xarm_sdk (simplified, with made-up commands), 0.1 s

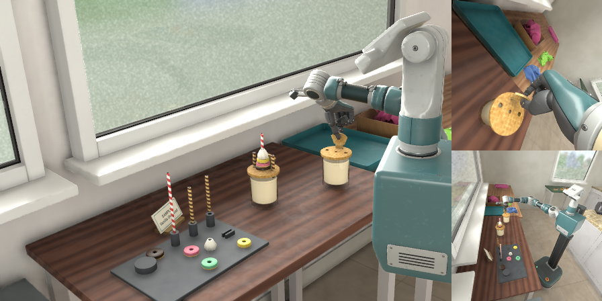R 358 -685 170, -19 2 -98, -21 -98 3, 0, tips 15 37 124, 16 55 125, 6 44 71, -10 41 63, -22 39 58. Base. Camera -36 1010 816, 40 -84 -37, -91 -41 -6
arm.set_servo_cartesian([357.7, -684.8, 170.0, 178.5, 11.1, -12.6])
arm.set_gripper_position(0)
arm.move_thumb(14.5, 37.2, 123.9)
arm.move_index(16.2, 55.0, 125.4)
arm.move_middle(6.2, 43.5, 71.2)
arm.move_ring(-9.7, 41.0, 63.3)
arm.move_little(-21.6, 39.3, 57.6)
base.move(0.0, 0.0, 0.0)

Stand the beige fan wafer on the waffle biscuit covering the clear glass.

arm.set_servo_cartesian([358.2, -684.7, 165.1, 178.5, 11.1, -12.6])
arm.move_thumb(14.6, 39.0, 123.3)
arm.move_index(16.0, 52.9, 124.5)
arm.move_middle(6.1, 43.5, 72.0)
arm.move_ring(-9.7, 41.1, 63.1)
arm.move_little(-21.5, 39.3, 57.5)
